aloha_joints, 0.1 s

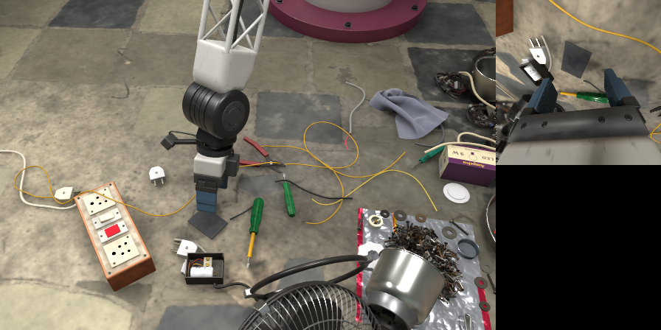R joints 66 78 47 25 21 12 -124, 443 -903 67, 20 -27 -94, -59 74 -34, 79. Camera 880 -1168 746, -50 41 -76, 64 77 -1
[1.146, 1.362, 0.815, 0.439, 0.362, 0.202, -2.159, 0.84]

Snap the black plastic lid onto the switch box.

[1.131, 1.372, 0.759, 0.519, 0.086, 0.126, -2.080, 0.84]
